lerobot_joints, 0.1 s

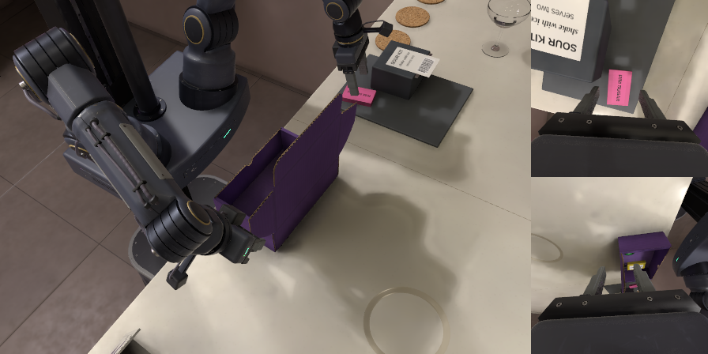R joints -9 27 -31 81 25 81 69, 489 -247 184, -1 53 -85, -100 6 5, 50. L joints -6 15 -22 116 -22 33 12, 422 319 68, 21 4 -98, 20 -98 1, 72. Torso joints 494. Base. Camera 833 -559 940, -40 46 -79, 82 56 -10
{"right_j1.pos": -8.9, "right_j2.pos": 26.8, "right_j3.pos": -30.8, "right_j4.pos": 81.2, "right_j5.pos": 24.7, "right_j6.pos": 81.2, "right_j7.pos": 69.4, "right_grip.pos": 45, "left_j1.pos": -5.7, "left_j2.pos": 15.4, "left_j3.pos": -21.5, "left_j4.pos": 116.2, "left_j5.pos": -22.4, "left_j6.pos": 33.5, "left_j7.pos": 12.0, "left_grip.pos": 66, "t1.pos": 493.7, "forward.pos": 0.0, "left.pos": 0.0, "turn_left.pos": 0.0}

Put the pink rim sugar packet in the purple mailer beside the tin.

{"right_j1.pos": -8.9, "right_j2.pos": 26.8, "right_j3.pos": -30.8, "right_j4.pos": 81.3, "right_j5.pos": 24.7, "right_j6.pos": 81.2, "right_j7.pos": 69.4, "right_grip.pos": 45, "left_j1.pos": -3.4, "left_j2.pos": 20.4, "left_j3.pos": -22.0, "left_j4.pos": 117.9, "left_j5.pos": -22.2, "left_j6.pos": 26.2, "left_j7.pos": 11.7, "left_grip.pos": 66, "t1.pos": 493.8, "forward.pos": -0.1, "left.pos": -0.2, "turn_left.pos": 0.0}
